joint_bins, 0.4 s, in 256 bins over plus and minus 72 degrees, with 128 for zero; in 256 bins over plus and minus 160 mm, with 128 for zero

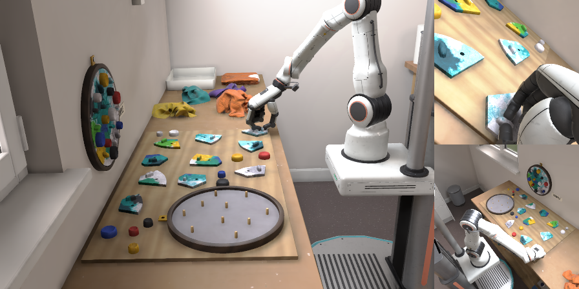R joints 52 4 131 45 45 -115, 425 -262 20, 0 0 -100, 99 13 0, 0, tips 24 51 154, 26 79 156, 9 61 98, -14 57 88, -29 54 78. Torso joints 406. Base. Camera 511 1525 679, 6 -93 -37, -100 -4 -4

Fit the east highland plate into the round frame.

126 121 127 119 132 138 1 128 128 128 128 128 128 128 128 128 128 128 128 128 128 128 128 128 128 128
